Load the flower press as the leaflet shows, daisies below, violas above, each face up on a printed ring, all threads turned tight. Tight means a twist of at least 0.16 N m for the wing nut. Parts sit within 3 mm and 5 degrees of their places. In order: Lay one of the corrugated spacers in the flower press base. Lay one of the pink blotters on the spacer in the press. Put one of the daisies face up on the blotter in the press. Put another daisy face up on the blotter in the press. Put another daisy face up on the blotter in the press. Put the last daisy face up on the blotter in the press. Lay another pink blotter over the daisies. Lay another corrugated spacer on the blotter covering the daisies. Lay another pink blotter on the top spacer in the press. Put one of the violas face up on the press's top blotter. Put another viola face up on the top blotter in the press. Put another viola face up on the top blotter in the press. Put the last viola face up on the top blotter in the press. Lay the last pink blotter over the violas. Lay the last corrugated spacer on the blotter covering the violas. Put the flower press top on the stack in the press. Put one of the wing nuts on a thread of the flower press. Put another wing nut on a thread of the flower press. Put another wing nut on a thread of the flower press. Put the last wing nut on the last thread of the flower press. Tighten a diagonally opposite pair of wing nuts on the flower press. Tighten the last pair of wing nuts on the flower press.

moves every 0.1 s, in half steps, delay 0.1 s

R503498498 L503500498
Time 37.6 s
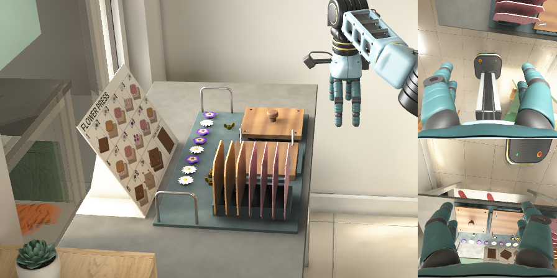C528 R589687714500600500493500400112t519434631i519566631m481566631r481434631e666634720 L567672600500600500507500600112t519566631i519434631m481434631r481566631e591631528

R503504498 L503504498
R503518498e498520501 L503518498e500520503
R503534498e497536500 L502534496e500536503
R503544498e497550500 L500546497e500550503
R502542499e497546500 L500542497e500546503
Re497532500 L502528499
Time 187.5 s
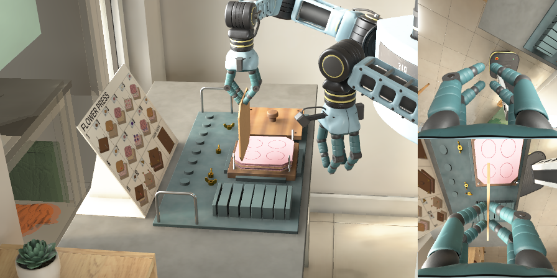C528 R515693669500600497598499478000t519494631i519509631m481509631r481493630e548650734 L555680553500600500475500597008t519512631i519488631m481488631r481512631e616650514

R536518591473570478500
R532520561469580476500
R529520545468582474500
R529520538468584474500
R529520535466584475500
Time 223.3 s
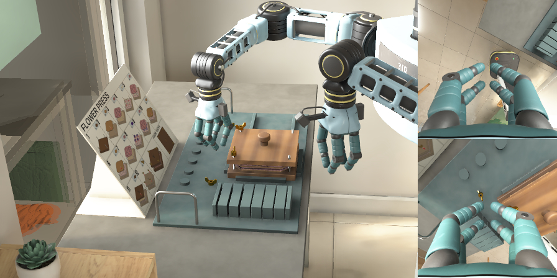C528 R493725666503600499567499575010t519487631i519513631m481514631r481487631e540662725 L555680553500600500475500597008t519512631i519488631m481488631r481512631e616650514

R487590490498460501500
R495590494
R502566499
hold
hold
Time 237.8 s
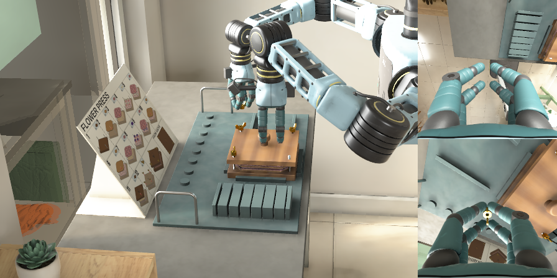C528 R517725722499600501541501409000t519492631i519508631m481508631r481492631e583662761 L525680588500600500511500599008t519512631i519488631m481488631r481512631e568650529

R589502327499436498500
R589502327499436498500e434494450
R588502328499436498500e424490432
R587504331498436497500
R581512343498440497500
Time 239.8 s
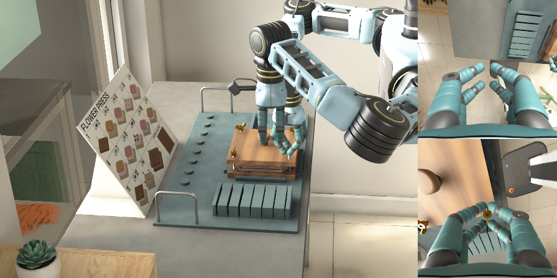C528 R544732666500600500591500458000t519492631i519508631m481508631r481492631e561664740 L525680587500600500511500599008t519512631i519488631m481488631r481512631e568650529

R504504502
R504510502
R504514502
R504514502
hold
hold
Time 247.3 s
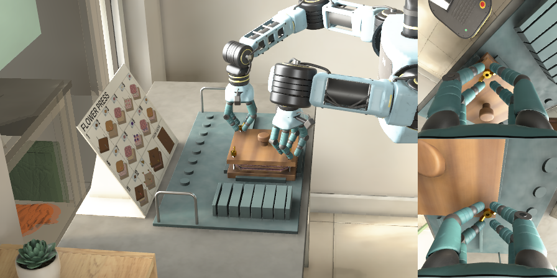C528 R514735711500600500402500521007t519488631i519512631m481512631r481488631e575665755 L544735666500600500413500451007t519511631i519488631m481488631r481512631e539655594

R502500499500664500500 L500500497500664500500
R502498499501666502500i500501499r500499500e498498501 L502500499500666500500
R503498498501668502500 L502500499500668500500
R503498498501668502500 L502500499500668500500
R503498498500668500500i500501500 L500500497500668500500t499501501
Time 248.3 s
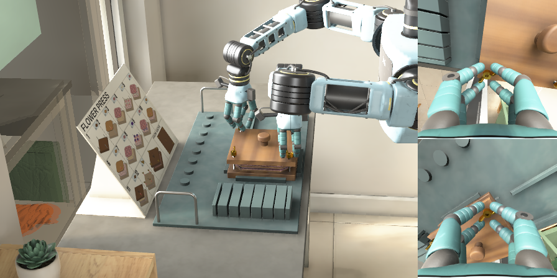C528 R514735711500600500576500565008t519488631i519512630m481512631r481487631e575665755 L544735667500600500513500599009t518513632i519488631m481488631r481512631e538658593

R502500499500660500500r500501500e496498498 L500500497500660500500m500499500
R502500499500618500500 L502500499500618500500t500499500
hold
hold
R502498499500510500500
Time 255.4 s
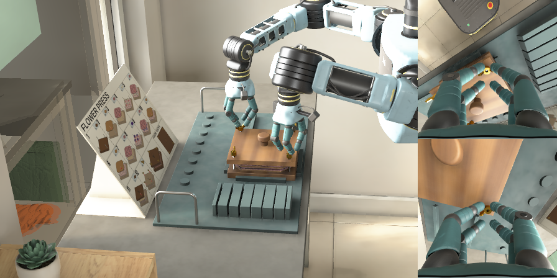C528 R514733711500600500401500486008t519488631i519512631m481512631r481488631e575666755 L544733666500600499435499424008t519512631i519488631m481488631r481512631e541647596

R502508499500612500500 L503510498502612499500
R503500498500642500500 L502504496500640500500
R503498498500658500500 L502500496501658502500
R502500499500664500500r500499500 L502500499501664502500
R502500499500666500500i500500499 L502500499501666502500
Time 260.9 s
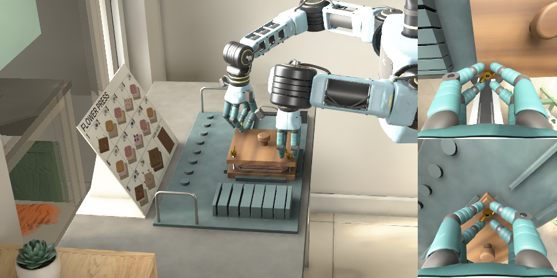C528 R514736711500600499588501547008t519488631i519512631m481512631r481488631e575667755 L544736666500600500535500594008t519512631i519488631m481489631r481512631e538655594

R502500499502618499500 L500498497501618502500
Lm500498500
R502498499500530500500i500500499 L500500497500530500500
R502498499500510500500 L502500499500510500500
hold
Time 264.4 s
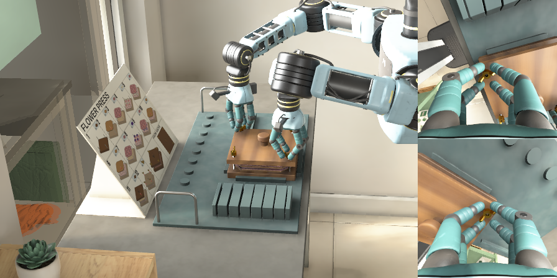C528 R514736711500600500474501596008t519488631i519512631m481512631r481488631e575668755 L544736666500600500416500555008t519512631i519488631m481487632r481512631e540650596

R503500498500668500500e495500496 L502500499500666500500t500501499
R500500497502668499500i500499500 L500500497501666502500
R500498497502666499500 L500500497501666502500
R500498497502666499500 L500498497501668502500t500500501e496514495
R502498499500666500500 L500498497500668500500t500498499i500505498m500505498r500495498
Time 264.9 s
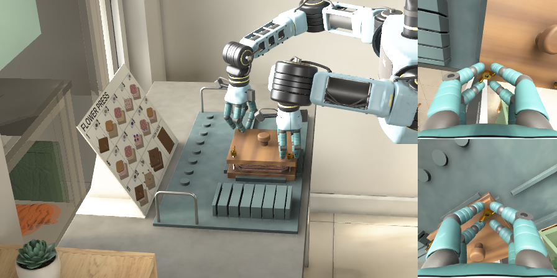C528 R514736711500600500576500565008t519488631i519512631m481512631r481488631e575668755 L544736666500600500513500599009t518513630i519488631m481488631r481512631e539654595

R502500499500660500500 L500500497500660500500t500493497i500512495m500511495r500488495
R503500498500618500500 L502500499500618500500t500499500i500499500m500500501r500501500
R502498499500570500500 L500498500m500497502
R502498499 Lt500503502
Li500497501m500495502
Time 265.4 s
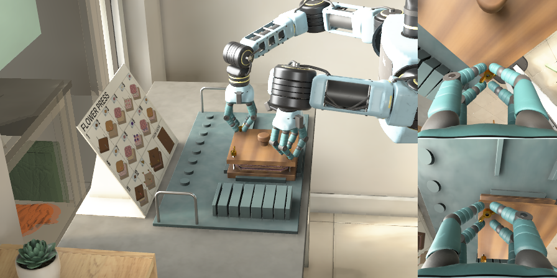C528 R514736711500600499599500488008t519488631i519512631m481512631r481488631e575669755 L544736666500600500582500557005t518511630i519490630m481490630r481510630e538656594

Lr500501501
Lm500495501
R500496497502492499500r500500499 L502498499500492500500
R500484497503452500500 L502486499500452500500
R500472497501404502500 L500474500500406500500e504476502
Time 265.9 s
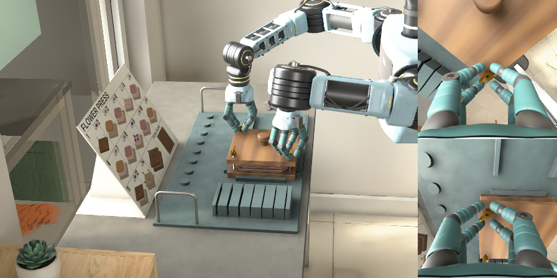C528 R514736711500600500599500487008t519488631i519512631m481512631r481488631e575669755 L544736666500600500582500557007t518512631i519488631m481487632r481512631e538656594

R502466496501366502500 L500468500500368500500m500499500
R503470498500348500500 L502470499500348500500m500501500
R503480498500342500500r500500501 L503480498500342500500m500502499
R502490499500340500500e496492498 L503488498500340500500m500503499
R502496499500340500500 L502496499500340500500
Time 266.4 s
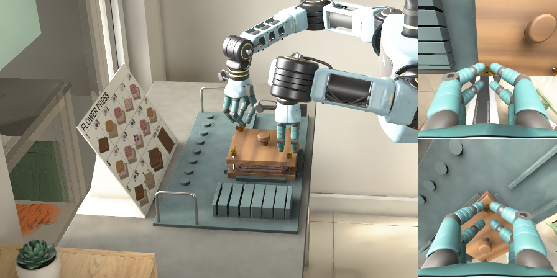C528 R514731711500600500572500569008t519488631i519512631m481512631r481488631e575667755 L544731667500600500508500600007t518512631i519488631m481486631r481512631e539651594

R502498499500338500500 L502498499500338500500e507478510
R502496499500338500500 L502498499500338500500
R503498498500338500500 L503498498500338500500
R503498498500338500500 L503498498500338500500
R503498498500338500500 L502500496500338500500
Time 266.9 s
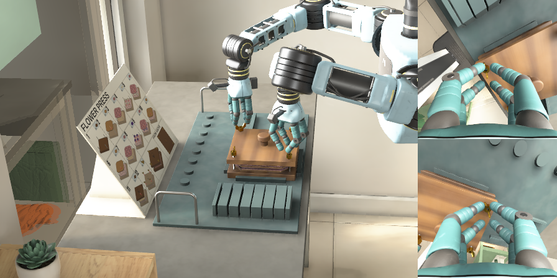C528 R514731711500600500472500596008t519488631i519512631m481512631r481488631e575666755 L544731667500600500416500554007t518512631i519488631m481488631r481512631e541647596

R502498499500338500500 L502500499500340500500
R502498499500340500500e500498500 L502500499500340500500
R502500499500340500500 L502498499500340500500
R502502499500348500500 L500500497500346500500e515470516
R500518497500386500500 L500518497500386500500
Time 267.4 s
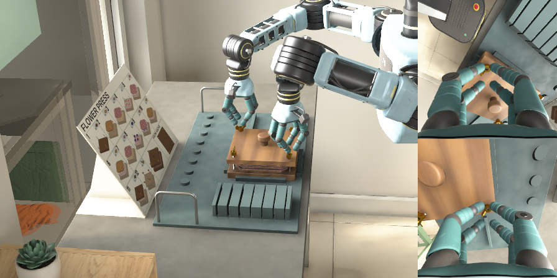C528 R514731711500600500402500521008t519488631i519512631m481512631r481488631e575666755 L544731667500600500413500451007t518512631i519488631m481488631r481512631e543642598

R500536497500440500500 L500536497502440499500
R500534497500508500500 L502536499502508499500
R502522499500564500500 L502524499500564500500
R503508498500612500500e500500500 L503508498500612500500
R503502498501640502500 L503502498501640502500
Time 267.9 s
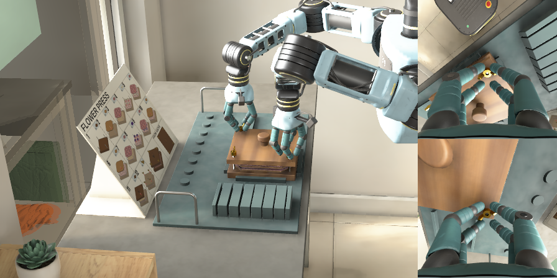C528 R513736711500600500400500503008t519488631i519512631m481512631r481488631e575668755 L544736667500600500423500436007t518512631i519488631m481488631r481512631e543642600

R503500498501658502500 L502500496501658502500
R502500499500664500500 L500500497501664502500
R502500499500666500500i500501500r500499500 L499500498500666500500t500502501
R502498499500666500500 L500500500500666500500
R503498498500666500500e500500500 L502500499500666500500
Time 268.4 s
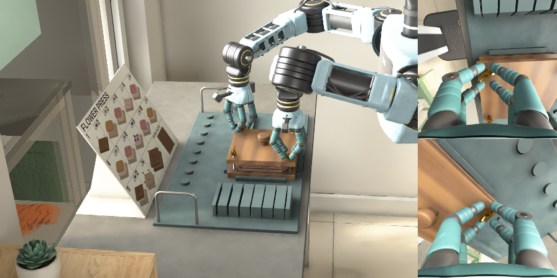C528 R514736711500600500453500588008t519488631i519512631m481512631r481488631e575668755 L544736667500600500406500535007t519511631i519488631m481488631r481512631e541647598

R503498498500668500500 L502500499501668502500
R502500496500668500500 L502500496501668502500
R500498497500668500500 L500500497501668502500e496514495
R500500497500668500500 L500500497501668502500
R502500499500668500500i500501501 L500500497500668500500t500499500
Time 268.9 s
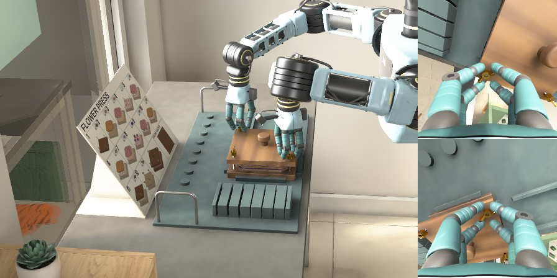C528 R514736711500600499559500581008t519488631i519512631m481512631r481488631e575669755 L544736667500600500491500600008t519513632i519488631m481488631r481512631e539652596

R503500498502668499500r500499499e499500498 L500500497500666500500
R502498499502658499500i500500501 L500500497500658500500
R500498497502616499500 L499500498501616502500m500499501
R500498497500568500500 L499500498501570502500m500499501
hold
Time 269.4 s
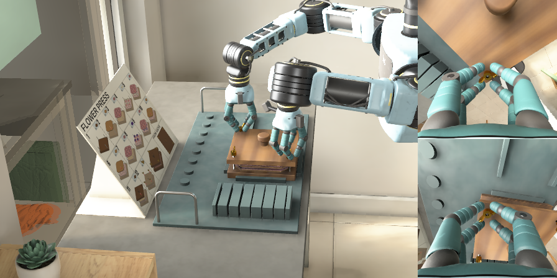C528 R514736711500600500600500493008t519488631i519512632m481512631r481487630e575669755 L544736667500600500579500561007t519512632i519488631m481489631r481512631e539654595

Rr500500501
Lm500498501
Rr500501501
R502498499500492500500i500500499 L502496499500492500500m500497501
R502486499500452500500 L503486498500452500500
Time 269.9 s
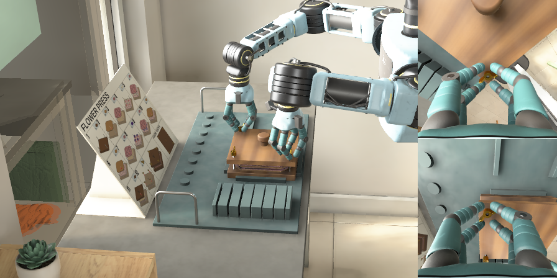C528 R514736711500600500599500486008t519488631i519512632m481512631r481488631e575669755 L544736667500600500584500555007t519512632i519488631m481489631r481512631e539655595

R502474499500406500500 L503472498500404500500
R503466498501368502500 L503468498500366500500
R503468498501348502500 L503470498502348499500m500500499
R503480498501342502500e497488500 L503480498500342500500m500501499e507474502
R502490499500340500500e496490498 L503490498500340500500e508474507
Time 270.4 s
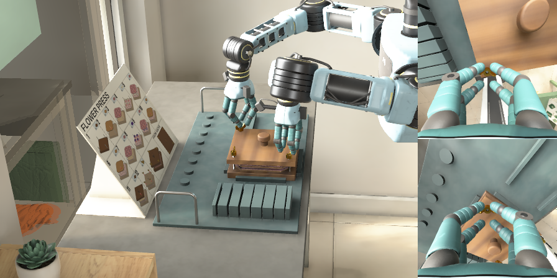C528 R514732711500600500585500552008t519488631i519512631m481512631r481488631e576668755 L544732667500600500529500596007t519512632i519488631m481487631r481512631e539651594

R502496499500340500500 L500496497500340500500e509474508
R502496499500338500500 L500498497500338500500
R503498498500338500500 L502498499500338500500
R503498498501338502500 L502498499500338500500
R502498499500338500500 L503498498500338500500
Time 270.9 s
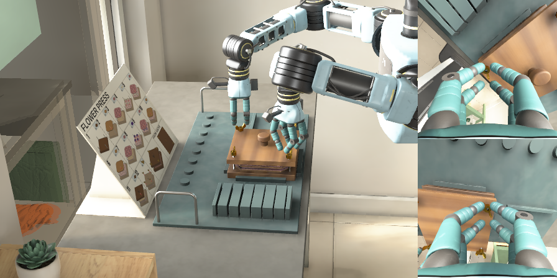C528 R514731711500600500494500600008t519488631i519512631m481512631r481488631e576667755 L544731667500600500429500570007t519512632i519488631m481487631r481512631e541646596

R502498499500338500500 L502498499502338499500
R502498499500338500500e496496498 L502500496502338499500e512470513
R502498496500340500500 L502500499502340499500
R502498496500340500500 L500498497500340500500
R502502499500346500500 L502502499500348500500
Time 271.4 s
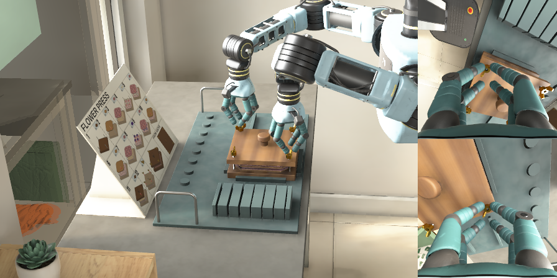C528 R514731711500600500409500541008t519488631i519512631m481512631r481488631e576667755 L544731667500600500405500470007t519512632i519488631m481487631r481512631e543641598

R502520499500386500500 L500518497500386500500
R502536499500440500500 L502536499500440500500
R500536497500508500500 L502534496500508500500
R500522497500564500500 L502522499500564500500
R502508499501612502500e500500500 L503510498500612500500
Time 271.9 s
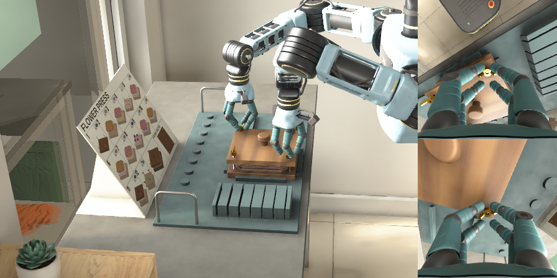C528 R513735711500600500400500490008t519488631i519512631m481512631r481488631e575668755 L544735667500600500432500427007t519512632i519488631m481487631r481512631e544639602

R503500498501642502500e500500500 L503502498500640500500
R503498498500658500500 L502500496500658500500
R503498498500664500500r500499500 L500500497500664500500t500501499
R502500499500666500500 L500500500500666500500
R502500499500666500500e500498500 L500500500500666500500
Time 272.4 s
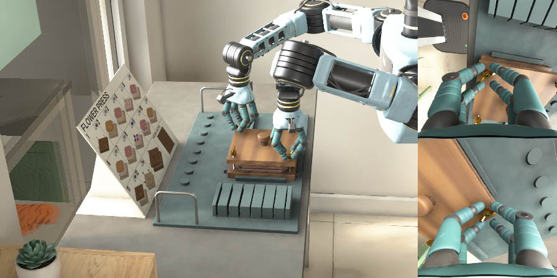C528 R514736711500600500435500576008t519488631i519513631m481512631r481489631e575669755 L544736666500600500401500513007t519511631i519488631m481487631r481512631e542645599

R503498498500666500500 L502500499501666502500
R502498496500668500500i500499501r500499500 L502500499501668502500t499501501m500501500
R502498496500668500500 L500500497501668502500e494518492
R500500497500668500500 L500500497500668500500
R502500499500668500500r500499500 L500500497500666500500
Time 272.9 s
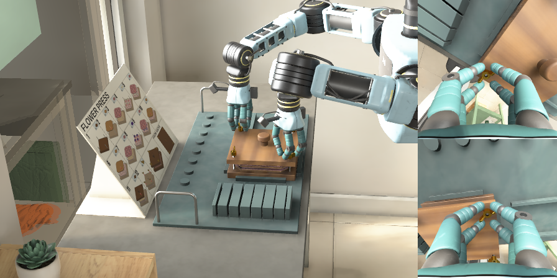C528 R514736711500600499540500592008t519488631i519512632m481512631r481488631e575669755 L544736667500600500469500595008t518513631i519488631m481487631r481512631e540650597

R502500499500666500500 L500500497500666500500
R500500497502666499500 L500500497500666500500
R500500497502658499500i500500499e499500498 L500500497501660502500m500501500
R500500497502618499500 L500500497500618500500t501499500m500501500
R502498499500570500500 L499498498500570500500
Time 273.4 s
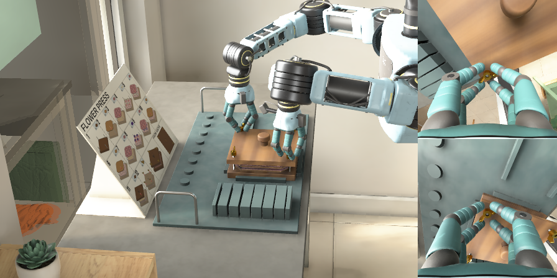C528 R514736711500600500600500506008t519488631i519512631m481512631r481488631e575670755 L544736667500600500571500571008t518513631i519488631m481489631r481512631e539653595

hold
hold
hold
Lm500499501
R502496499500492500500 L502498499502492499500
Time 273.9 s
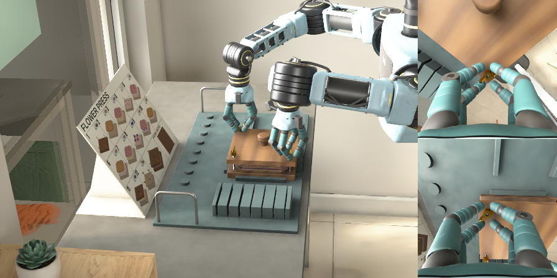C528 R514736711500600500599500485008t519488631i519512631m481512631r481488631e576670755 L544736666500600499584500555007t519512631i519488631m481489631r481512631e539654595

R502486499500452500500 L503486498502452499500m500498500
R500472497500404500500 L503474498500404500500m500498500
R502468496501366502500 L503468498500366500500e507468500
R503470498501348502500e496488498 L503470498500348500500
R503478498501342502500r500501500e496486498 L503480498500342500500m500501500
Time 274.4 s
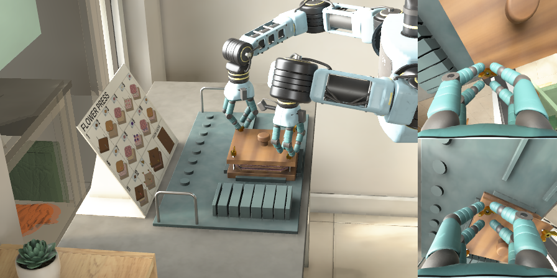C528 R513733711500600500594500533008t519488631i519512631m481512631r481487631e576669755 L544733667500600500548500588007t519512631i519488631m481487631r481512631e539652595

R502488499500340500500 L502488496500340500500m500501500
R502494499500340500500 L500496497500340500500
R502498499500338500500 L500498497500338500500
R502498499500338500500 L502498499500338500500
R503498498500338500500 L503498498500338500500
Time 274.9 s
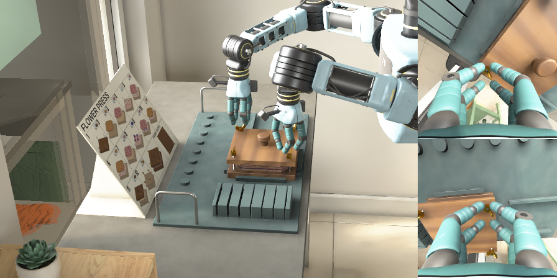C528 R514731711500600500515500599008t519488631i519512631m481512631r481488631e576667755 L544731666500600500446500584007t519512631i519488631m481488631r481512631e541646596

R503498498500340500500 L503498498500340500500
R503498498500340500500 L503500498500340500500e515468516
R502498499500338500500 L502498499500338500500
R502498499500338500500e500496500 L502500499500338500500
R502498499500338500500 L502498499502338499500
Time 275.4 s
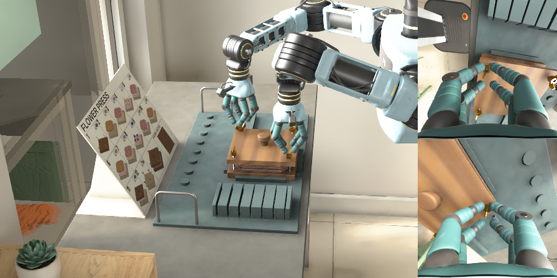C528 R514731711500600500420500560008t519488631i519512631m481512631r481488631e576668755 L544731666500600500400500491007t519512631i519488631m481488631r481512631e543641598

R500502497500346500500 L500502497502346499500
R500520497500386500500 L500518497502386499500
R500536497500440500500 L500536497500440500500
R502536499500512500500 L500534497500512500500
R502522499500570500500 L502524499500572500500
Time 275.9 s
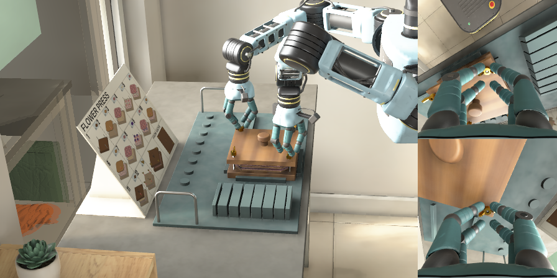C528 R514734711500600500401500485008t519488631i519512631m481512631r481488631e575668755 L544734666500600500436500423007t519512631i519488631m481488631r481512631e546636602

R503508498500618500500e500498500 L503510498500618500500
R503500498501644502500 L503502498500644500500
R503498498501658502500 L503500498500658500500
R502500499500664500500r500499500 L502500499500664500500t499501500
R502500499500666500500 L502500499501666502500
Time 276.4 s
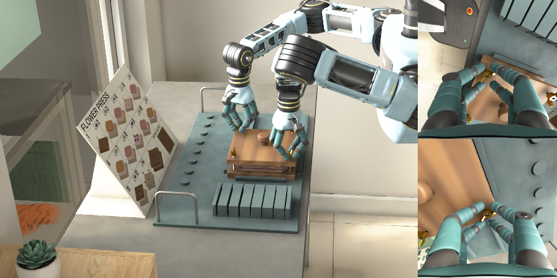C528 R514736711500600500421500561007t519488631i519512631m481512631r481489631e575669755 L544736666500600500400500493007t519511631i519488631m481488631r481512631e543642600

R502498499500668500500i500501501 L500500497501666502500
R503498498501668502500 L500500497501666502500
R502498496501668502500e499500498 L500500497500668500500e493522490
R502500496500668500500 L502500499500668500500t500501500m500500499
R500500497500660500500 L500500497500660500500
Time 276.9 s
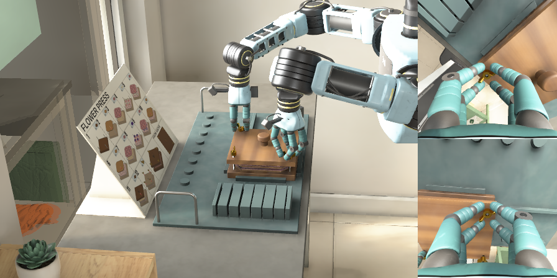C528 R514736711500600500521500598008t519488631i519512631m481512631r481488631e575670755 L544736666500600500451500587008t518512631i519488631m481488631r481512631e541648597

R502498499500618500500 L500500497501618502500
Ri500501500r500499501 L500498497
Lt500499500m500499500
hold
hold
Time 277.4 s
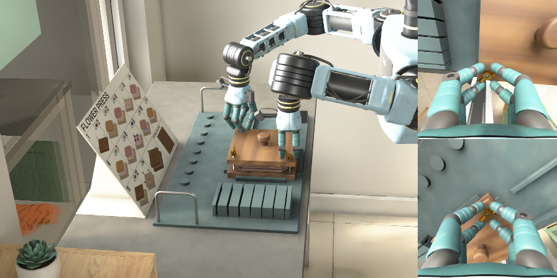C528 R514736711500600500574500567008t519488631i519512631m481512631r481488631e576670755 L544736666500600500511500599008t518512631i519488631m481488631r481512631e540650596

hold
R502500496500518500500t500505500i500495500m500495500r500506500 L500500497500518500500t500495500i500504500m500504500r500495500
R502500496500536500500 L500500497500536500500
R500500497500550500500t500506500i500495500m500495500r500506500 L500498497500550500500t500495500i500504500r500495500
R502500499500554500500t500505500i500493499m500495500r500506499 L502498499500554500500t500496500i500504500m500504500r500495500
R500500497500550500500t500504498i500492497m500494498r500508497 L502498499500550500500t500497500i500504500m500505500
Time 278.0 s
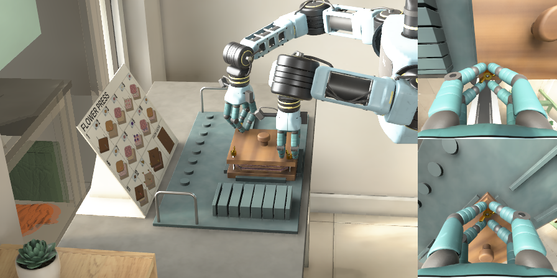C528 R514736711500600500583500556001t519493631i519510632m481507631r481491632e575671755 L544736666500600500525500597000t518507631i519492631m481490631r481508631e540651596

R500498497500544500500t500509495i500483492m500486493r500516492 L500500500500546500500i500504500m500505500
R500498497500540500500t500515492i500476486m500478487r500524486 L500500500500540500500t500496498i500505498m500505498r500495498
R502498499500538500500t500509496i500484492m500486493r500516492 L500500500500538500500t500489495i500514493m500514493r500486493
R503498498500536500500t500502500i500494498m500496499r500506498 L500500500500536500500t500484492i500522487m500522487r500478487
R503498498500536500500i500495498m500496499r500505498 L500500500501536502500t500483491i500524486m500524486r500476486
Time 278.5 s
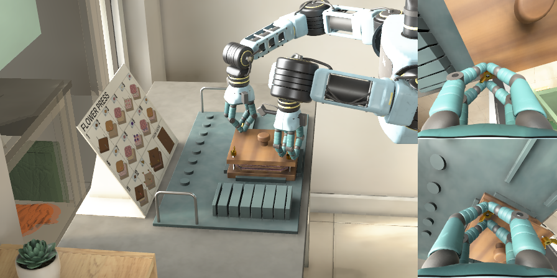C528 R514736711500600500596500528000t519496630i519507631m481505631r481495631e576671755 L544736666500600499553500585000t519505631i519493631m481492631r481504631e539652596

R503498498500536500500t500501499m500496498 L500498500501536502500r500477486
R502498499500536500500 L500498500502536499500
R500498497500536500500i500496497r500505497 L500498500502536499500
R500498497500534500500i500496498m500496498e495492496 L500498500500536500500
R500498497500528500500 L500498500500530500500
